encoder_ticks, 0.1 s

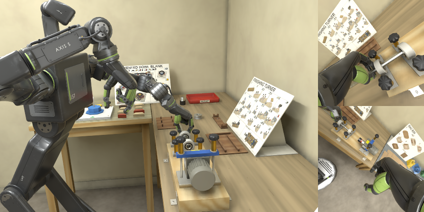R joints 127 68 -99 111 104 -94 27, 386 -301 1168, -33 -10 -94, 90 27 -34, 26, tips 15 18 124, 15 75 126, 7 44 74, -10 40 66, -22 39 60. L joints 64 31 -74 102 32 -91 80, 530 120 914, -2 2 -100, -96 -27 1, 9, tips 15 -35 124, 24 -59 125, 6 -59 125, -10 -43 56, -22 -41 51. Torso joints 450. Base. Camera 677 -1043 1407, -21 93 -29, 98 20 -5
3491,2823,926,3311,3233,982,2356,26,15,18,124,15,75,126,7,44,74,-10,40,66,-22,39,60,2774,2401,1203,3214,2413,1007,2957,9,15,-35,124,24,-59,125,6,-59,125,-10,-43,56,-22,-41,51,450,0,0,2048

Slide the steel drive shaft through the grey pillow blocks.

3491,2823,926,3311,3233,983,2356,26,15,19,124,15,75,126,7,44,73,-10,40,65,-21,39,60,2773,2399,1203,3213,2412,1006,2958,0,16,-39,123,23,-58,124,6,-57,124,-10,-44,55,-21,-40,52,450,0,0,2048
